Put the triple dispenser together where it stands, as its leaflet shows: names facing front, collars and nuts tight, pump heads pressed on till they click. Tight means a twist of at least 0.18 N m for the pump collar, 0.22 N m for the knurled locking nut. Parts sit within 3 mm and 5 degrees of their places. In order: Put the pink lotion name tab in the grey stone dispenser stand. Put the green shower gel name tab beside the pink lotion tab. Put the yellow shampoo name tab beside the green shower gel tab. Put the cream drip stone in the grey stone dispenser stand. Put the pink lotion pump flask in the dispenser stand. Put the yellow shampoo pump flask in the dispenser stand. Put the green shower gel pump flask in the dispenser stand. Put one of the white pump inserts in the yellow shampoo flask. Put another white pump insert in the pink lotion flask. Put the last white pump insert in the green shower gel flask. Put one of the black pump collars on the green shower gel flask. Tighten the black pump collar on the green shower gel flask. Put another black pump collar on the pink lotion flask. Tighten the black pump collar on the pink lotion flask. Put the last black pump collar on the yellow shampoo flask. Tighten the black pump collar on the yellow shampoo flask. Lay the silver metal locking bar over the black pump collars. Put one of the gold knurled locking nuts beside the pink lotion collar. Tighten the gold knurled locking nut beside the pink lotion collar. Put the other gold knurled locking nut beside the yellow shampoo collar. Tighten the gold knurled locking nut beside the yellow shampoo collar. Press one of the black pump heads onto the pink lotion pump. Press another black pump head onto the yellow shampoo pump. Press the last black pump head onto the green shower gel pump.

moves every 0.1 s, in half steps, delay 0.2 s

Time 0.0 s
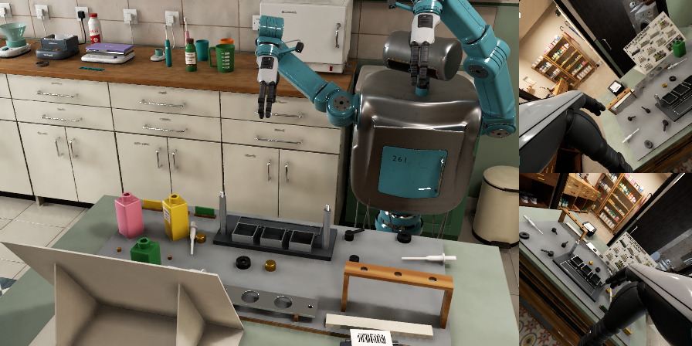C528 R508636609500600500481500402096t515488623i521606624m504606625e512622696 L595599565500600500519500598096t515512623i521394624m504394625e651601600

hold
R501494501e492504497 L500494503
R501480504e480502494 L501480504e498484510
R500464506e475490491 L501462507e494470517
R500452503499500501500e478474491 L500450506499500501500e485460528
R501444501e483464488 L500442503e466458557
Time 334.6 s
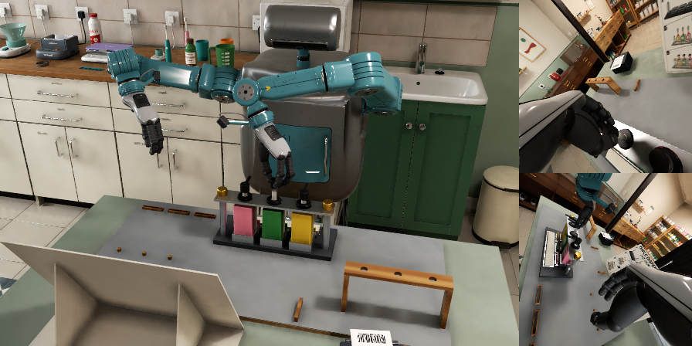C528 R431646565500600500551500414032t515523624i524570625m506570625e401620650 L509659539500600499429501570015t515469624i525440625m506438625e562600561

L500500500500500500500
hold
hold
L500506500499500502500
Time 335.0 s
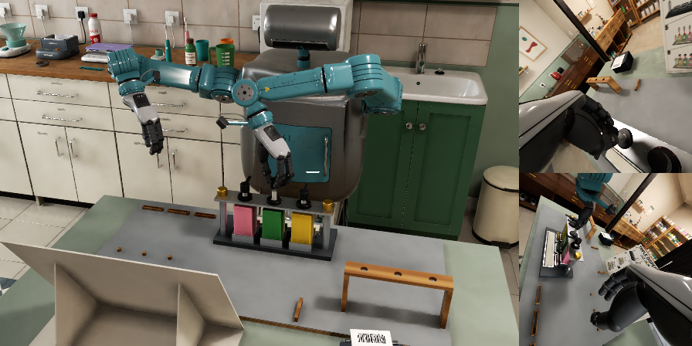C528 R431646565500600500551500414032t515523624i524570625m506570625e401620650 L509659539500600500429500570015t516469624i523439626m506438625e562600561

L498512499497502505500e505516488
L500514498e507520486
L500512500e499518490
L500506500e501508496
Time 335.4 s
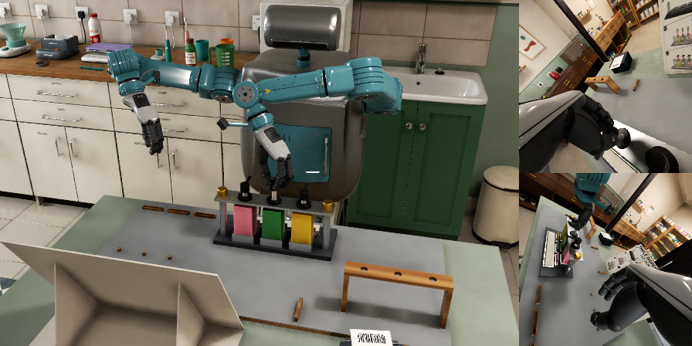C528 R431646565500600500551500414032t515523624i524570625m506570625e401620650 L509661539498600499429500571015t516469624i523439626m506438625e563603559

L500504500e498504499
Lt501474490m500512495e500504498
hold
hold
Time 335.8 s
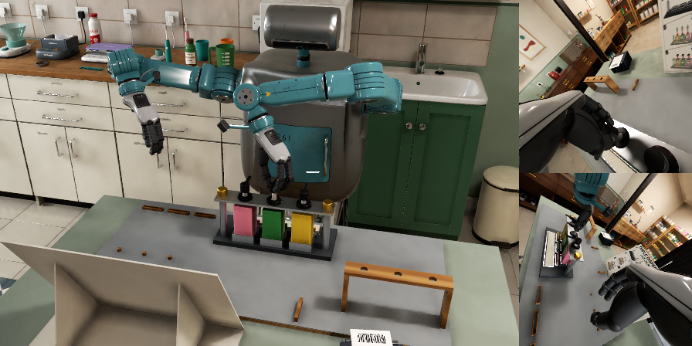C528 R431646565500600500551500414032t515523624i524570625m506570625e401620650 L509662539498600498429500571015t516469624i523439626m506438625e563604559

L500506500
L500512500e502514493
L500518500e498522490
L500522500e499528488
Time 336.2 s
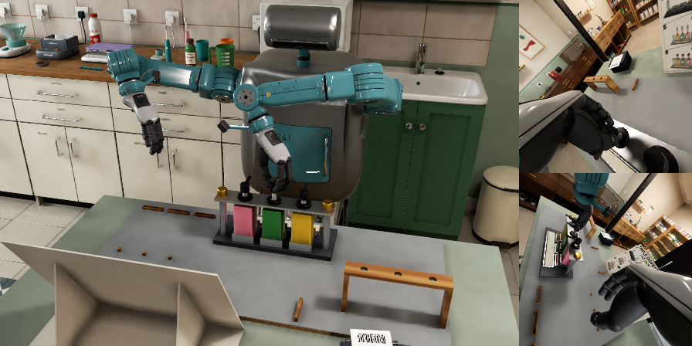C528 R431646565500600500551500414032t515523624i524570625m506570625e401620650 L509662539498600498429500571015t516469624i523440625m506438625e563605558

L500524500e500520492
L500526500
L498522500
hold
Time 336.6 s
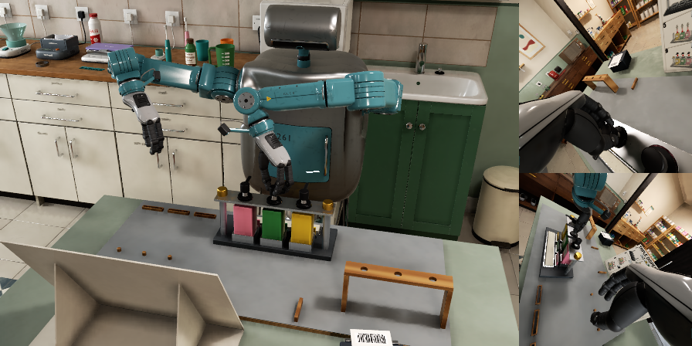C528 R431646565500600500551500414032t515523624i524570625m506570625e401620650 L509665539498600498429500570015t516469624i523440625m506438625e564608557

L500510500
L500502500
hold
hold
hold
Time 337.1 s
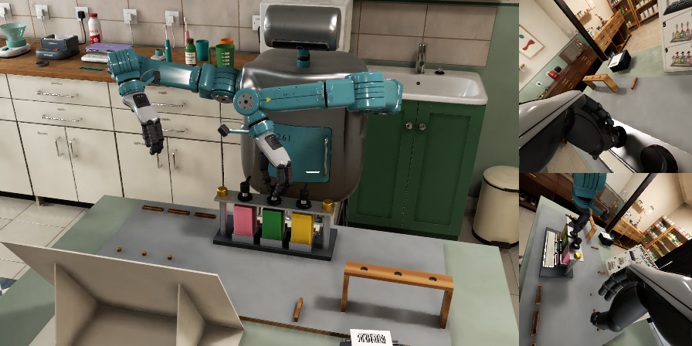C528 R431646565500600500551500414032t515523624i524570625m506570625e401620650 L509664539498600498429500571015t515469624i523440625m506438625e564608557

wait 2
Lt500486496i499507498m500506498
L498506500t501500500i500501500m500501500
Lt500501500i500499500m500499500
Lt500501500i500498500m500498500
L500500500t500501500i500498500m500498500
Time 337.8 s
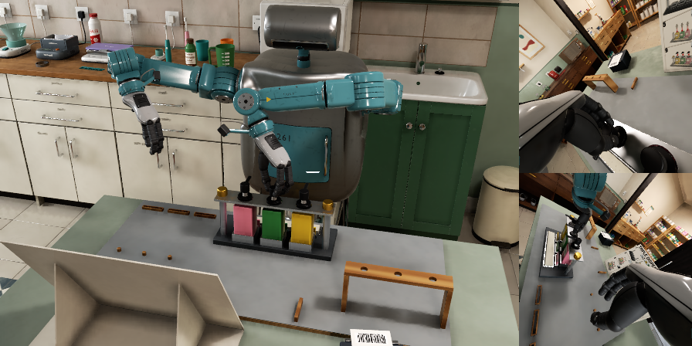C528 R431646565500600500551500414032t515523624i524570625m506570625e401620650 L509665539498600498429500570018t516471624i523439626m506437625e563608557

L500490502t500502500i500497500m500498500
L500474502t500506500i500493500m500494500
L502464500t500504500m500495500
L510458498500506500500m500497500
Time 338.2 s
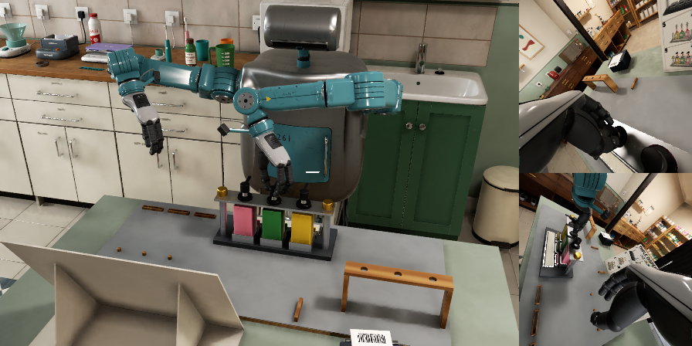C528 R431646565500600500551500414032t515523624i524570625m506570625e401620650 L509662539498600498429500571025t516474624i523435626m507433625e564607557

L521458495500514500500e533460506
L545464491500528500500e561446505
L567472487500542500500e598442504
L590482481501556498500e633462497
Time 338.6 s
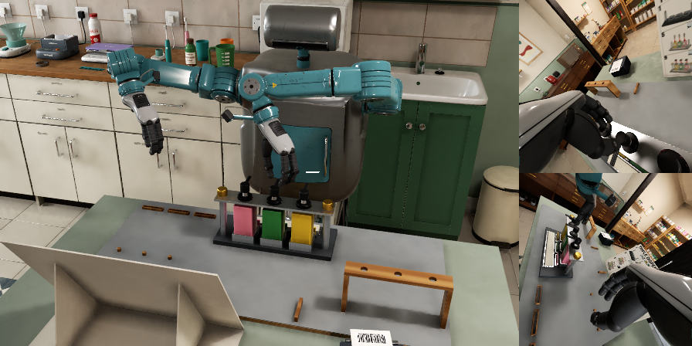C528 R431646565500600500551500414032t515523624i524570625m506570625e401620650 L514654538498600498438500578031t515476624i523431626m507430625e571599558

L604488479501566498500e659492492
L609492480502570500500e673518499
L609492480502572500500e677540513
L609492480500570498500e675558530
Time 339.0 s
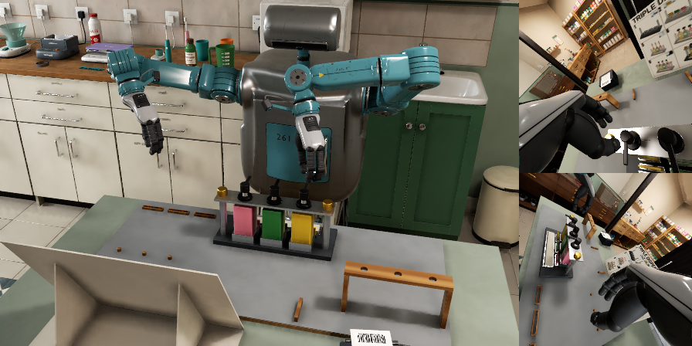C528 R431646565500600500551500414032t515523624i524570625m506570625e401620650 L535651534498600500480500598031t515476624i523431626m507430625e604596558

L610492478500570498500e659568548
L610492478501570498500e644572564
L610492478501570498500e622570574
L610490478500570500500
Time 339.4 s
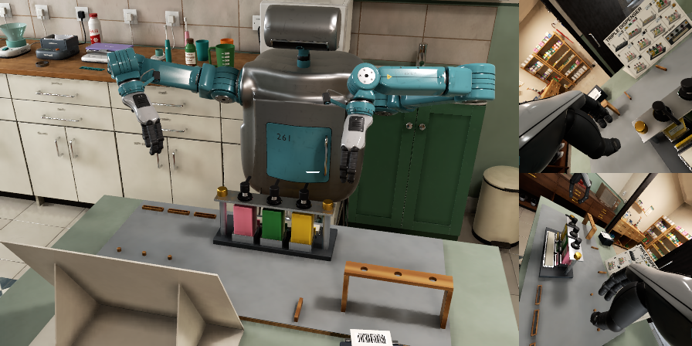C528 R431646565500600500551500414032t515523624i524570625m506570625e401620650 L558649530499600500532500595031t515476624i523431626m507430625e639610567

L608492479500570500500
L598492481500564498500
L582494483500556498500
L559496487500540498500
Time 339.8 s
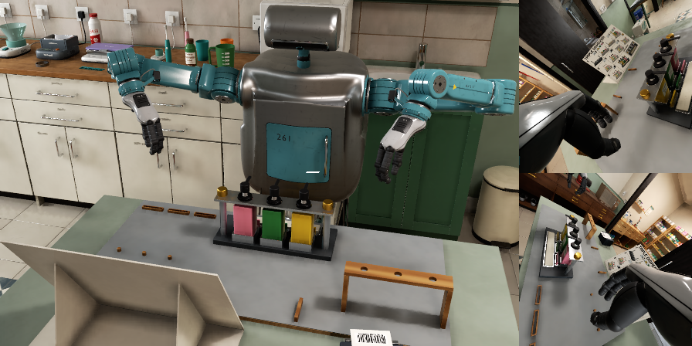C528 R432646565500600500551500414032t515523624i524570625m506570625e401620650 L581647526499600500574500568031t515476624i523431626m507430625e655622581

L535498493500524498500
L516498498
L504500499500504498500
hold
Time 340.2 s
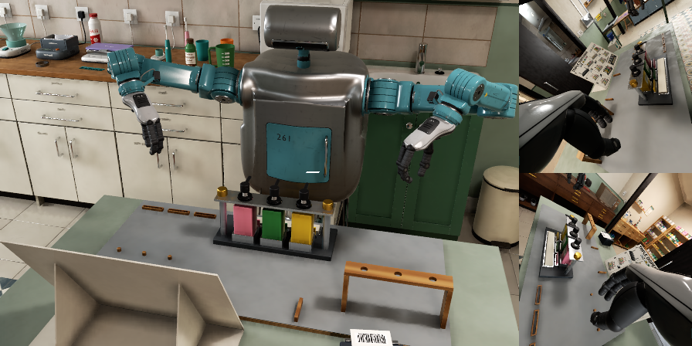C528 R431646565500600500551500414032t515523624i524570625m506570625e401620650 L590646524500600500586500551031t515476624i523431626m507430625e656624583

hold
L500500500
hold
hold
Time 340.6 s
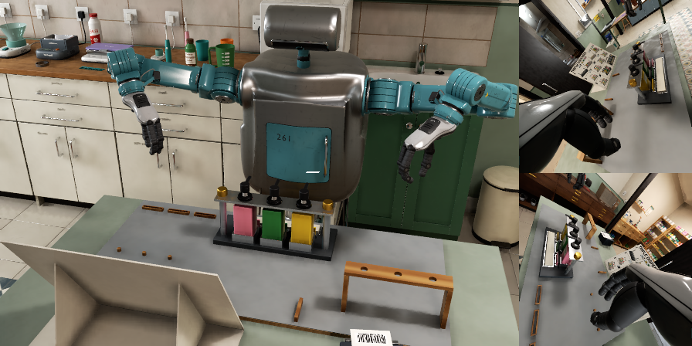C528 R431646565500600500551500414032t515523624i524570625m506570625e401620650 L590646524500600500586500550031t515476624i523431626m507430625e656624583

hold
hold
hold
hold
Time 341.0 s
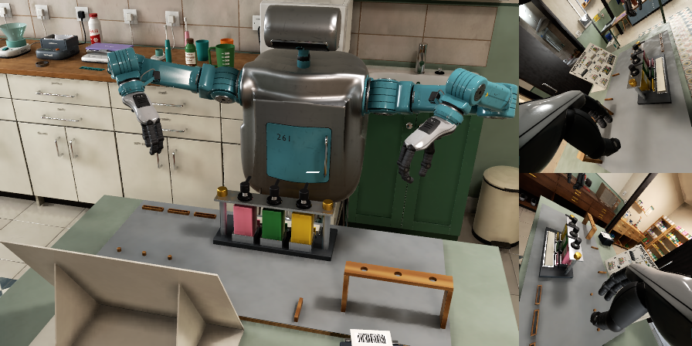C528 R431646565500600500551500414032t515523624i524570625m506570625e401620650 L590646524500600500586500551031t515476624i523431626m507430625e656624583

hold
hold
hold
hold
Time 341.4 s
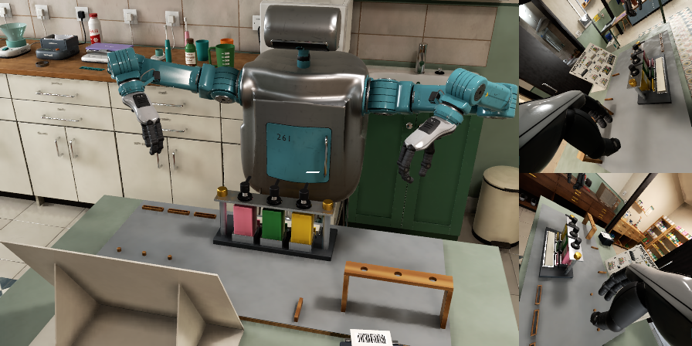C528 R431646565500600500551500414032t515523624i524570625m506570625e401620650 L590646524500600500586500551031t515476624i523431626m507430625e656624583

done
